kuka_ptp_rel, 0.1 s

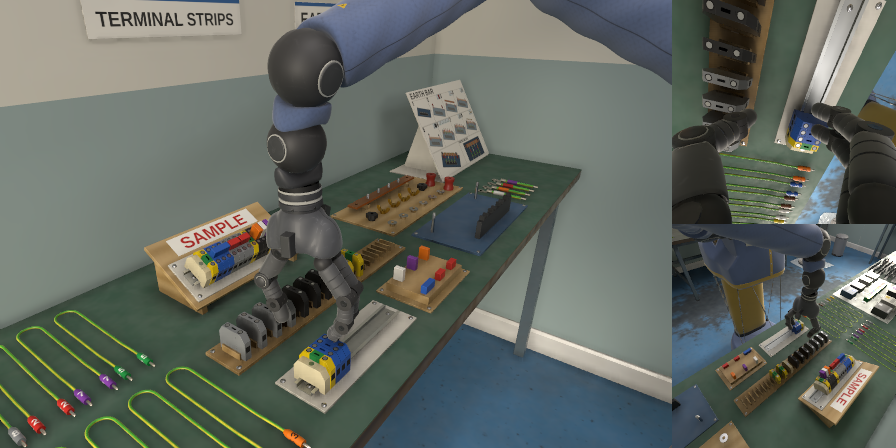R joints 116 29 -117 122 -66 15 -17, 608 -92 62, -6 0 -100, -95 -29 6, 73, tips 0 -48 177, 15 45 178, -15 49 175. Torso joints 573. Camera 203 308 473, 60 -68 -41, -75 -66 1

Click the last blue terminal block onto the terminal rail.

PTP_REL {A1 0.94, A2 0.11, A3 0.15, A4 -0.13, A5 -0.15, A6 1.04, A7 -0.19}
GRIP(78.4)
